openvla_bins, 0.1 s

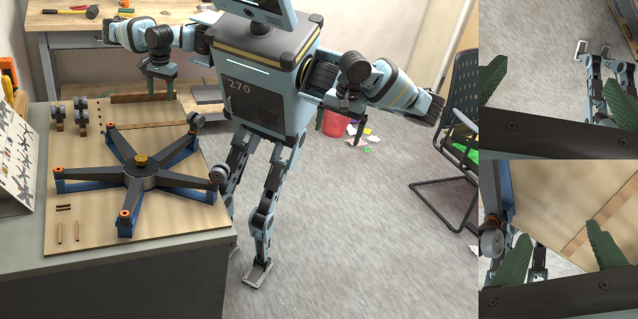R -275 -225 1524, -8 82 57, -93 -27 26, 62. L 287 -77 1280, -9 81 58, -84 -38 38, 110. Base. Camera 930, 9 -81 -58

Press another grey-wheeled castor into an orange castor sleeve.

107 125 135 129 119 121 145 128 128 128 128 128 128 255 128 128 128
